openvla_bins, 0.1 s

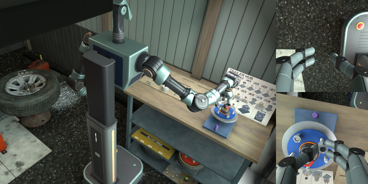R 567 97 1557, -6 78 62, -90 -31 30, 11, tips 0 -14 145, 12 14 146, -12 13 147. L -390 220 2007, -16 73 66, 72 55 -43, 30, tips 0 24 145, 12 -23 147, -12 -23 147. Base. Camera 2028, 6 -78 -62

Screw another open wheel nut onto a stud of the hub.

128 131 132 129 117 118 0 128 128 128 128 128 128 128 128 128 128 128 128 128 128 128 60 128 128 128 128 128 128 128 128 128 128 128 128
